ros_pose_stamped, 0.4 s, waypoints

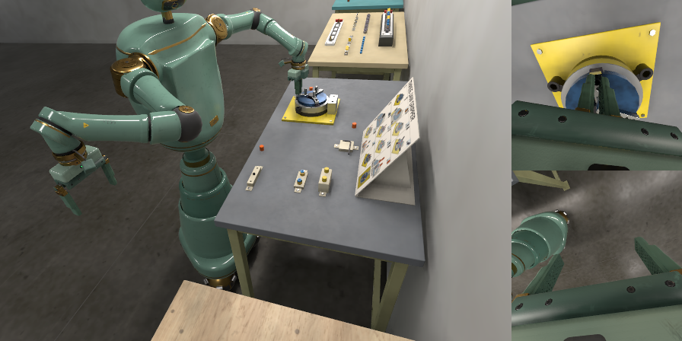R 162 -579 274, 0 0 -100, 0 -100 0, 110. L 340 460 103, 0 0 -100, 24 97 0, 9. Base. Camera 855 -909 805, -40 67 -63, 89 44 -10
right_pose: {position: {x: 0.1620, y: -0.5790, z: 0.2742}, orientation: {x: 1.000, y: 0.000, z: 0.000, w: 0.000}}
right_gripper: {position: 0.1100}
left_pose: {position: {x: 0.3404, y: 0.4598, z: 0.1028}, orientation: {x: -0.123, y: -0.992, z: -0.001, w: 0.002}}
left_gripper: {position: 0.0087}
base: {forward: 0.0000, left: 0.0000, turn_left: 0.000}

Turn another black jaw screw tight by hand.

right_pose: {position: {x: 0.1620, y: -0.5793, z: 0.2741}, orientation: {x: 1.000, y: 0.000, z: 0.000, w: 0.000}}
left_pose: {position: {x: 0.3403, y: 0.4598, z: 0.1033}, orientation: {x: 0.159, y: -0.987, z: 0.000, w: 0.002}}
left_gripper: {position: 0.0237}
base: {forward: 0.0000, left: 0.0001, turn_left: 0.000}
